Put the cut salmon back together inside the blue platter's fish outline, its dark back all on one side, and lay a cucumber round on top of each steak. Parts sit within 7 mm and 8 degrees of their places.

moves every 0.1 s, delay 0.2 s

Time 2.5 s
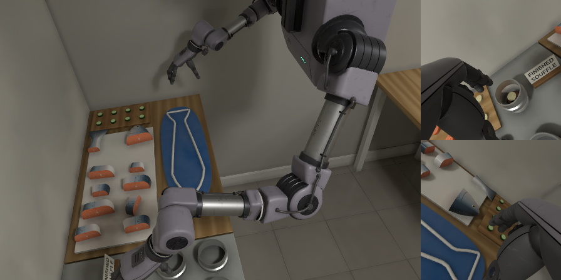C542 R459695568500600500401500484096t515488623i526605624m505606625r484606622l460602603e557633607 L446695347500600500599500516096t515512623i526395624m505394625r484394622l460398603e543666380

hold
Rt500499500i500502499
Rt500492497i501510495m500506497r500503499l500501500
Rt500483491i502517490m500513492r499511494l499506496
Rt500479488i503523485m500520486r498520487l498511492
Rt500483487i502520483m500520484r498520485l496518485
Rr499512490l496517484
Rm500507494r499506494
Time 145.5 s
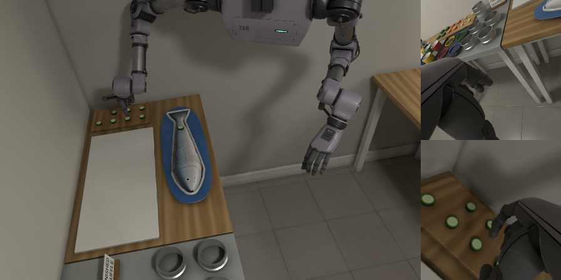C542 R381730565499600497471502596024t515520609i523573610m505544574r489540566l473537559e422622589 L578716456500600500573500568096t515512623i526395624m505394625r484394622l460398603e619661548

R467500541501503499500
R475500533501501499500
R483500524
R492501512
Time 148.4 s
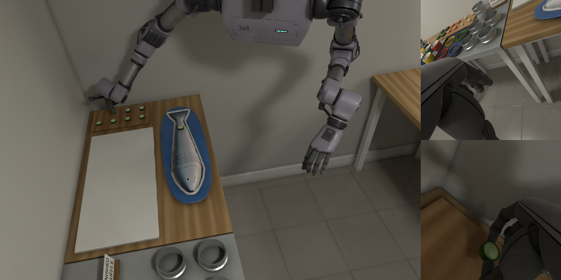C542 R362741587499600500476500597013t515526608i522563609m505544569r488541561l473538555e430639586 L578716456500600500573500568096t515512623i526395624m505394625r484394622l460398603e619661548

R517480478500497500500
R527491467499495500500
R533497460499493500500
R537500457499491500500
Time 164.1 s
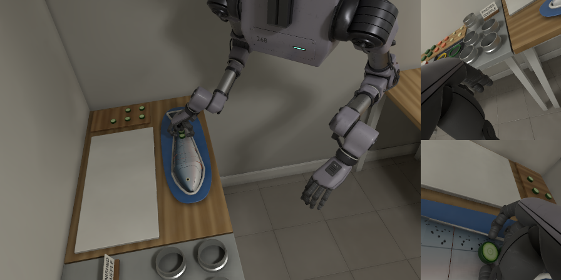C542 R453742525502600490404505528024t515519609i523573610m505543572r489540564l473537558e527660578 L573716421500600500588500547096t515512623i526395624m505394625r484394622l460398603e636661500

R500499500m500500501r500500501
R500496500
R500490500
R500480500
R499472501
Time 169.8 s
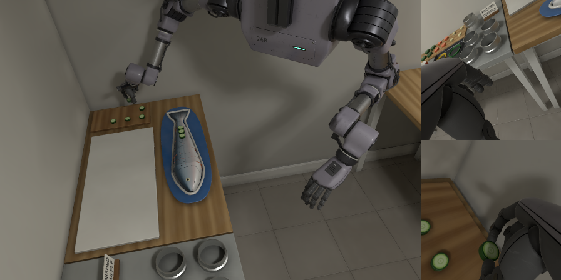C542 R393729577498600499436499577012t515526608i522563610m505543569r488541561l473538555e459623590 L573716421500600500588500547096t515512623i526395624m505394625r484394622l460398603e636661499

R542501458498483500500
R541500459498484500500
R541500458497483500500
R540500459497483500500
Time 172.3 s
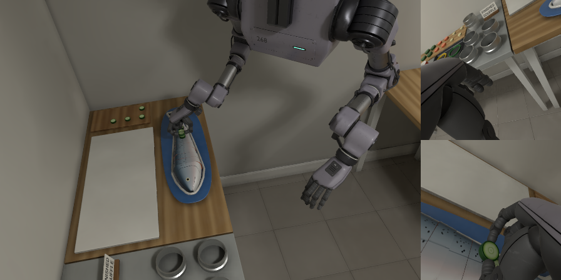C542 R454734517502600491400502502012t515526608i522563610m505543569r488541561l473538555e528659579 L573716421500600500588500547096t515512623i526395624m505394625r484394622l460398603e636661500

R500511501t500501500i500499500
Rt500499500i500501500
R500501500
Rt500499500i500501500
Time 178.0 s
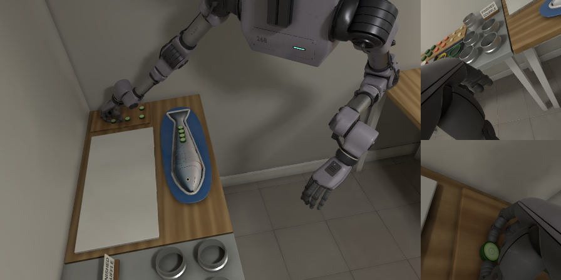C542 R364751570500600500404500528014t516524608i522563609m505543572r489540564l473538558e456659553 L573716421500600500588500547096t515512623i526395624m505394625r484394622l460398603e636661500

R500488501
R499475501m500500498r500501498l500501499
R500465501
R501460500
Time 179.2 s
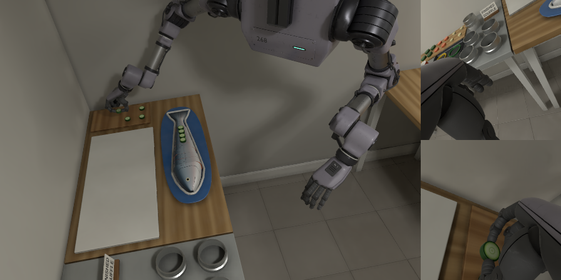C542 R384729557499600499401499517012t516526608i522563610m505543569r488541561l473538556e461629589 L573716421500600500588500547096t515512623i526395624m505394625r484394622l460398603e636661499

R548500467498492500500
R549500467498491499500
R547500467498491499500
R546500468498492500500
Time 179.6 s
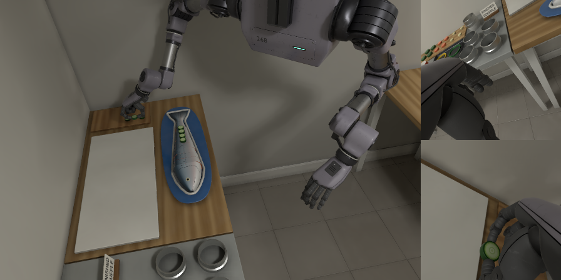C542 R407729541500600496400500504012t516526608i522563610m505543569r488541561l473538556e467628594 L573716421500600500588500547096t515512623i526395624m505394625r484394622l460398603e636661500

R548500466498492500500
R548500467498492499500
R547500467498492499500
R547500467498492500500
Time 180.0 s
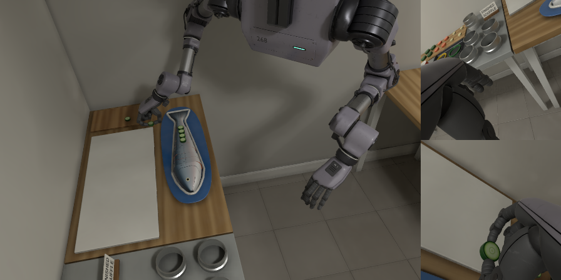C542 R424729529500600494400500494012t516526608i522563610m505543569r488541561l473538556e485640595 L573716421500600500588500547096t515512623i526395624m505394625r484394622l460398603e636661500

R547500467498492500500
R546500469498492499500
R542500471498493499500
R533500477498494499500
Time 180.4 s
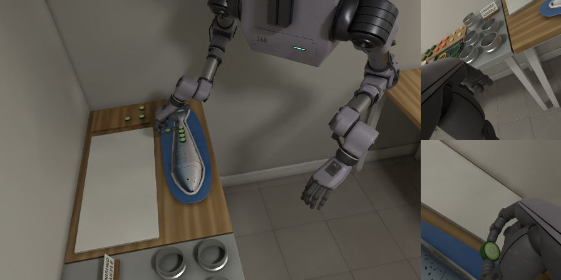C542 R447729514501600492402499481012t516526608i522563610m505543569r488541561l473538556e513654588 L573716421500600500588500547096t515512623i526395624m505394625r484394622l460398603e636661500

R522500484499496500500
R511500493
R504500498
hold
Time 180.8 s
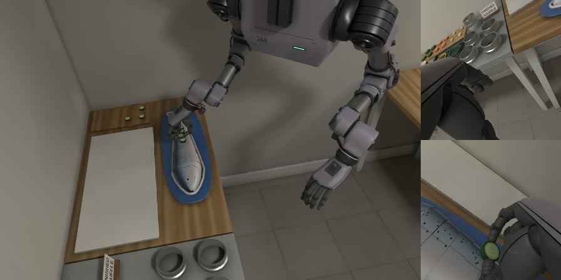C542 R455729508501600491403499477012t516526608i522563610m505543569r488541561l473538556e529659579 L573716421500600500588500547096t515512623i526395624m505394625r484394622l460398603e636661500

hold
R500504500
R500510500
R500518501
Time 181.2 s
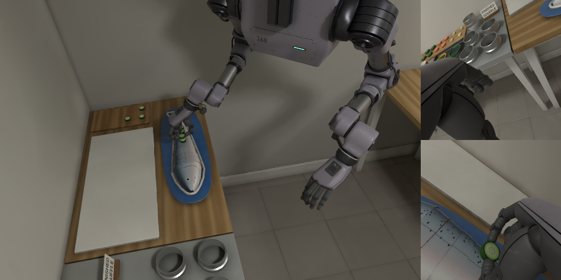C542 R455729508502600491403499477012t516526608i522563610m505543569r488541561l473538556e529659579 L573716421500600500588500547096t515512623i526395624m505394625r484394622l460398603e636661500

R500523501
R500522501
R500517500t500501500l500500499
R501510500t500501500i500499500l500500499
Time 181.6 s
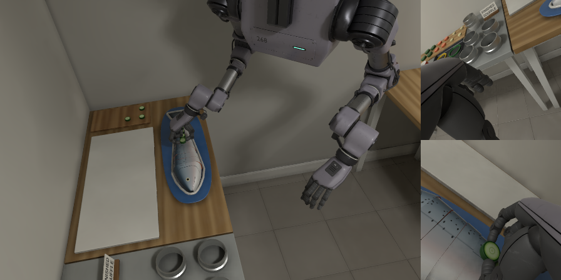C542 R455738509502600491403499477012t516526608i522563610m505543569r488541561l473538556e529661576 L573716421500600500588500547096t515512623i526395624m505394625r484394622l460398603e636661500

R500504500t500499500i500501500l500500501
Rl500500501
Rt500499500i500501500
R500500500t500499500i500501500
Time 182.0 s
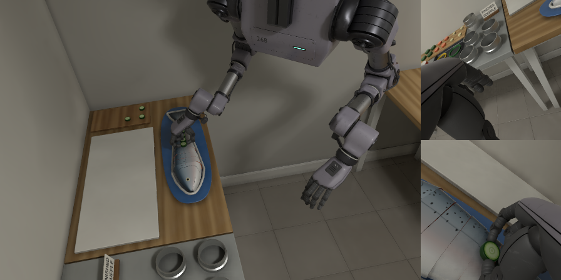C542 R455740509502600491403499477014t515525608i522565610m505543569r488541561l473538556e529662575 L573716421500600500588500547096t515512623i526395624m505394625r484394622l460398603e636661500

Rt500496500i500503500
Rt500493500i501508500m500500502r500500502l500500501
Rt500495501m500500504r500499503l500499502
Rt500499500m500500504r500499504l500499503
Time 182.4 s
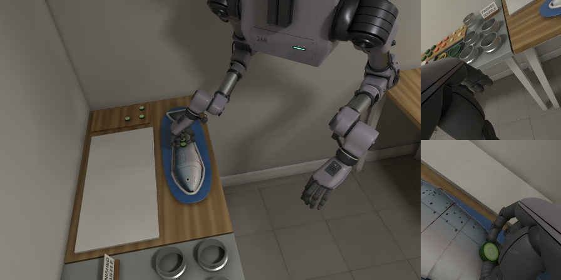C542 R455740509502600491403499477022t515520608i523571610m505543570r489541562l473538556e529662575 L573716421500600500588500547096t515512623i526395624m505394625r484394622l460398603e636661500

Rm500500503
Rr500500502
R500499500l500500501
R500495500m500500501
R500490500
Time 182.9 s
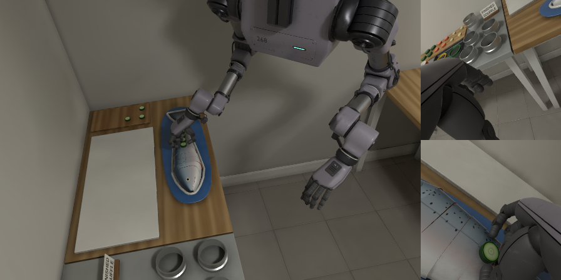C542 R455740509502600491403499477024t515520608i523573610m505543574r489540566l473538559e529662575 L573716421500600500588500547096t515512623i526395624m505394625r484394622l460398603e636661500

R500481500
R499474502
R496476507500504500500
R491485514500510500500
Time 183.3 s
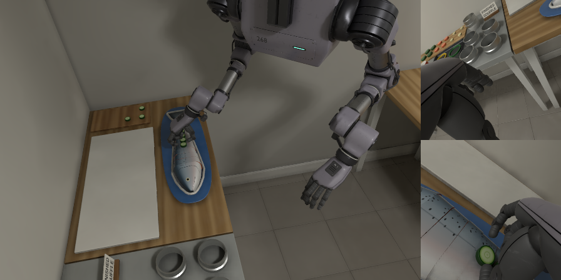C542 R455734509502600490403499477023t515520608i523573610m505543574r489540566l473538560e529660578 L573716421500600500588500547096t515512623i526395624m505394625r484394622l460398603e636661499

R483494525501519499500
R475498536501527500500
R470500543502531500500
R468501547502534500500
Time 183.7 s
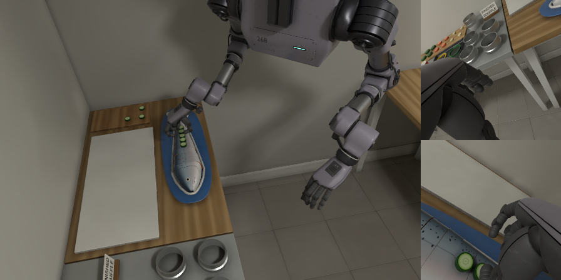C542 R448729519500600491400500502023t515520608i523573610m505543574r489540566l473538560e520656585 L573716421500600500588500547096t515512623i526395624m505394625r484394622l460398603e636661499

R467500547502535499500
R467500548503536499500
R467500547503535499500
R467501548502535499500
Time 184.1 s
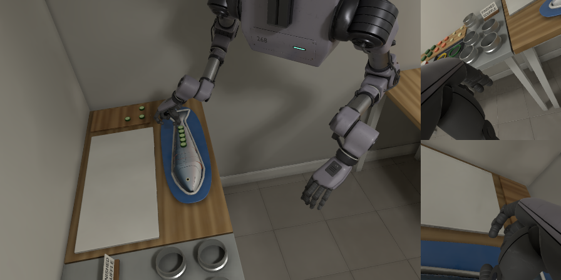C542 R436729536498600493410501544023t515520608i523573610m505543574r489540566l473538560e499648592 L573716421500600500588500547096t515512623i526395624m505394625r484394622l460398603e636661499

R466501549502535498500
R467501548502535498500
R466500549502536498500
R467500548502536498500
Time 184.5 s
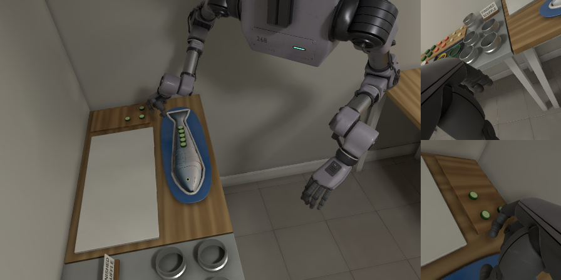C542 R420729559497600497449501586023t515520608i523573610m505543574r489540566l473538560e474635594 L573716421500600500588500547096t515512623i526395624m505394625r484394622l460398603e636661499

R466499549502537498500
R466499548501536498500
R469499543500532498500
R474500537500527498500
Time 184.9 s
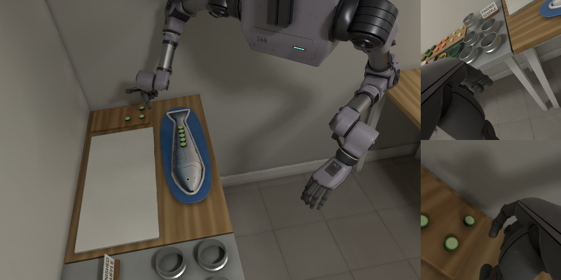C542 R408729576498600499492500600023t515520608i523573610m505543574r489540566l473538560e458626588 L573716421500600500588500547096t515512623i526395624m505394625r484394622l460398603e636661499

R483500526500519499500
R491501514500511499500
R496501506
R500501502501501500500
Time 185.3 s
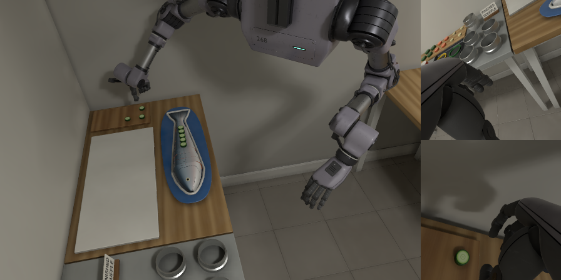C542 R398729590500600499526501597023t515520608i523573610m505543574r489540566l473538560e456632583 L573716421500600500588500547096t515512623i526395624m505394625r484394622l460398603e636661500

hold
hold
R499505500
R499512500
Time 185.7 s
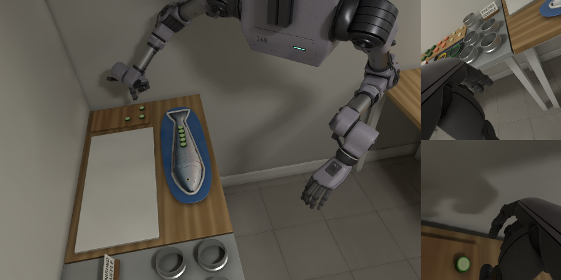C542 R398729591501600500528500596023t515520608i523573610m505543574r489540566l473538560e456633583 L573716421500600500588500547096t515512623i526395624m505394625r484394622l460398603e636661500

R500524500500499501500
R500533500
R500539500
R500538499t500502500i500498500
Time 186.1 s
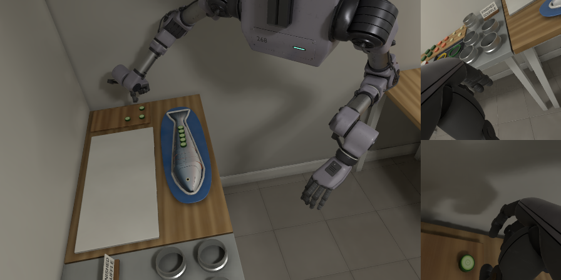C542 R397736591500600499528501596023t515520608i523573610m505543574r489540566l473538560e460646577 L573716421500600500588500547096t515512623i526395624m505394625r484394622l460398603e636661500

R500529499t500505500i499495500
R500518500i499495500
R499509501i499495500
Ri499495500
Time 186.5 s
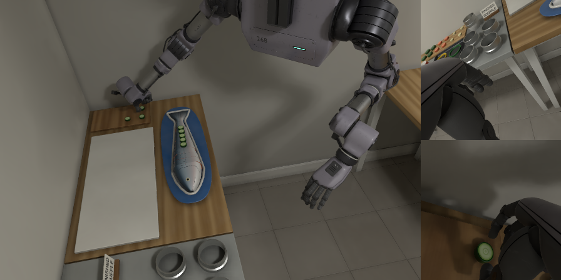C542 R397750591500600499528501596019t515523608i523570610m505543574r489540566l473538560e460658562 L573716421500600500588500547096t515512623i526395624m505394625r484394622l460398603e636661500

Rt500501500i499495500
Rt500502500i500495500
Rt500499500i500499500
Rt500501499i500499499m500500498r500500498l500500498
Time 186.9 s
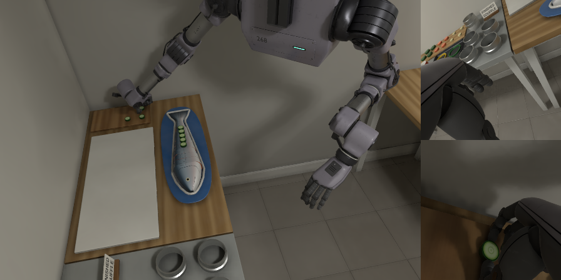C542 R397751591500600500528500596014t515525609i522564610m505543574r489540566l473538560e460658561 L573716421500600500588500547096t515512623i526395624m505394625r484394622l460398603e636661500

R501500499m500500497r500500497
R501498499t501503499i500497499m500500497r500500497l500500497
R500493501m500500497r500500497
R499481502t500502500m500500497l500501498
R499469501
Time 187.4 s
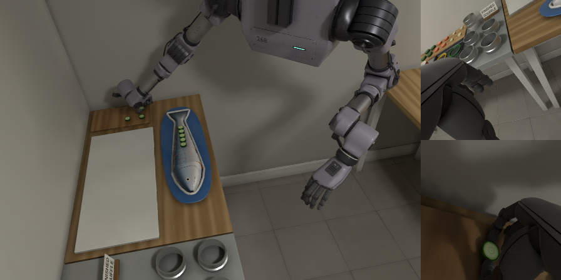C542 R397751591500600500527500596013t516526608i522564609m505543571r489540563l473538557e461657563 L573716421500600500588500547096t515512623i526395624m505394625r484394622l460398603e636661499

R500461501500499500500r500501499
R501459498500498500500
R505466490500493500500
R511477481500487500500
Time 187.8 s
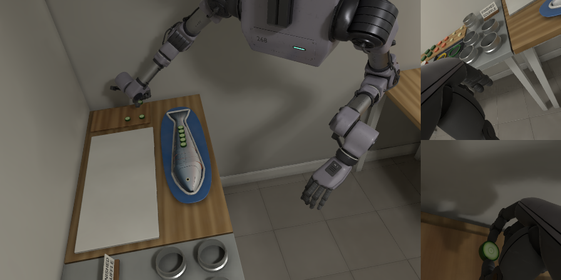C542 R397737591499600500527500596012t515526608i522563609m505543569r488541561l473538555e460642580 L573716421500600500588500547096t515512623i526395624m505394625r484394622l460398603e636661499

R521489469500478499500
R528497459500470500500
R531501454499467500500
R532501452499465500500
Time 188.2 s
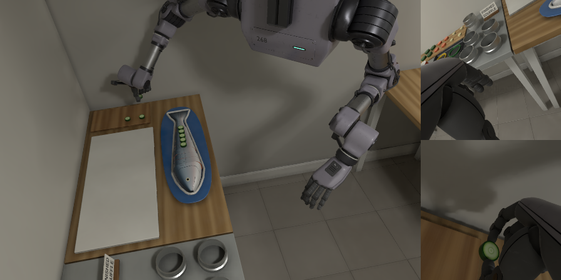C542 R403729582498600501503499600012t515526608i522563609m505543569r488541560l473538555e458627588 L573716421500600500588500547096t515512623i526395624m505394625r484394622l460398603e636661499

R531500452499464501500
R531500451499464502500
R530500452499465502500
R529500453499465502500
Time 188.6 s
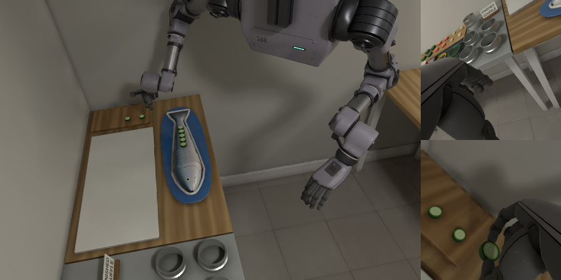C542 R417729561497600499453499588012t515526608i522563609m505543569r488541560l473538555e474636593 L573716421500600500588500547096t515512623i526395624m505394625r484394622l460398603e636661500

R530500452498464501500
R530501453498465501500
R530501452498464501500
R531501452498464501500
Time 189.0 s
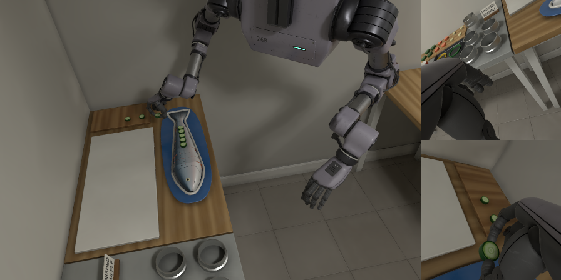C542 R429728541497600496416499554012t515526608i522563609m505543569r488541560l473538555e496648592 L573716421500600500588500547096t515512623i526395624m505394625r484394622l460398603e636661500

R531501452498464501500
R530501453498464501500
R530501452498464500500
R528501454498466500500
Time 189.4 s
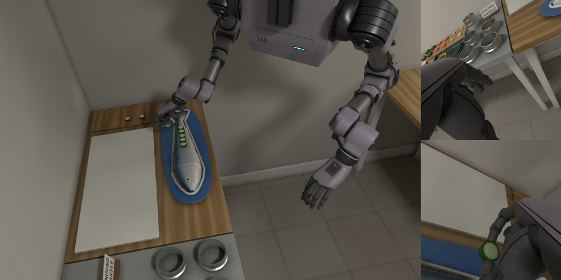C542 R442728521498600493400498505012t515526608i522563609m505543569r488541560l473538555e516656586 L573716421500600500588500547096t515512623i526395624m505394625r484394622l460398603e636661500

R524501461498471500500
R519500469498477500500
R511501482498486499500
R505501491499493499500
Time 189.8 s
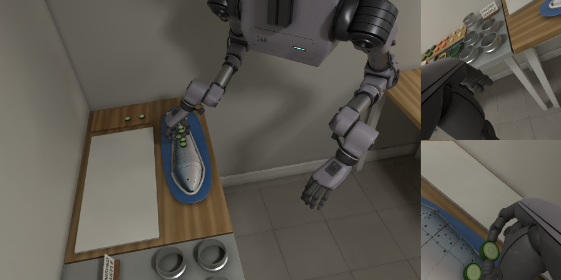C542 R453728504500600492408497461012t515526608i522563609m505543569r488541560l473538555e527661578 L573716421500600500588500547096t515512623i526395624m505394625r484394622l460398603e636661500

R502501497
hold
hold
hold
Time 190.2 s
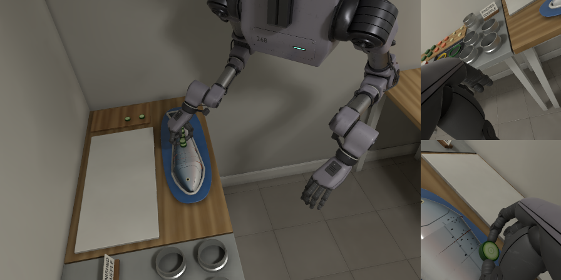C542 R456728500502600491412497452012t515526608i522563609m505543569r488541560l473538555e528662576 L573716421500600500588500547096t515512623i526395624m505394625r484394622l460398603e636661500

R500504501
R500510501
R500517501
R501522501
R501521501
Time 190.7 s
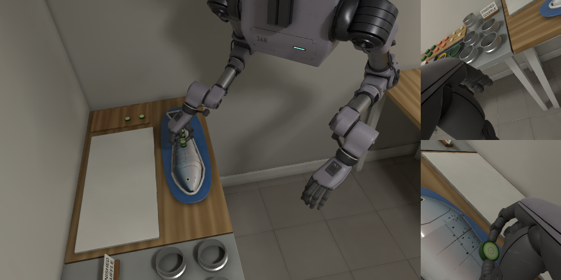C542 R456732501502600491412497452012t515526608i522563609m505543569r488541560l473538555e528662576 L573716421500600500588500547096t515512623i526395624m505394625r484394622l460398603e636661500

R501516501i500498499
R500509501t500501500i500499500
Rt500499500i500501500
hold
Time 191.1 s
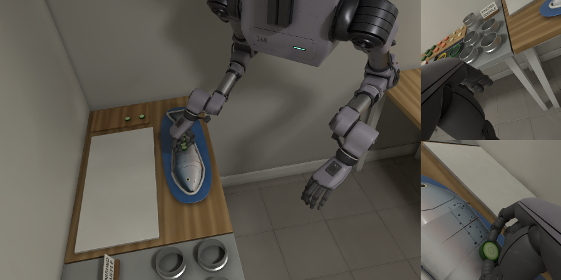C542 R456739501502600491412497452012t515526608i522563609m505543569r488541560l473538555e528664573 L573716421500600500588500547096t515512623i526395624m505394625r484394622l460398603e636661500

Rt500499500i500501500
R500500500t500498500i500501500
Rt500496500i500503500
Rt500493501i501508500m500500502r500499502l500500501
